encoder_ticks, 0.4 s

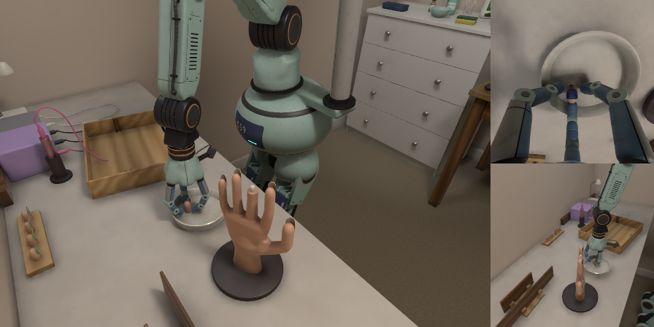R joints -22 40 119 -8 13 -44, 395 168 26, 6 3 -100, 28 96 4, 30, tips 0 -23 146, 20 11 147, -20 11 147. Torso joints 308. Base. Camera 610 724 579, -47 -66 -59, -81 58 -1
1797,2497,3399,1954,2200,1551,30,0,-23,146,20,11,147,-20,11,147,308,0,0,2048

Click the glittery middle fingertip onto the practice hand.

1810,2427,3398,1971,2253,1527,30,0,-23,146,21,12,147,-20,11,147,308,0,0,2048
